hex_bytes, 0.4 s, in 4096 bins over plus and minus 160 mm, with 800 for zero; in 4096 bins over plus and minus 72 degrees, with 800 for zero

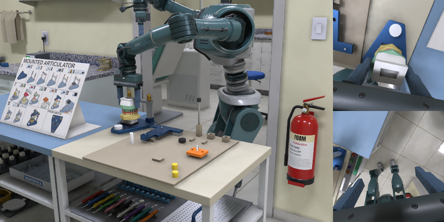R -121 141 1827, 0 100 0, -8 0 100, 110. L -155 370 1466, 0 100 0, -84 0 55, 71. Base. Camera 1332, 0 26 96, 100 2 0

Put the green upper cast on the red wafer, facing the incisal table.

8008008008008008000007FE800804800800800374800800800
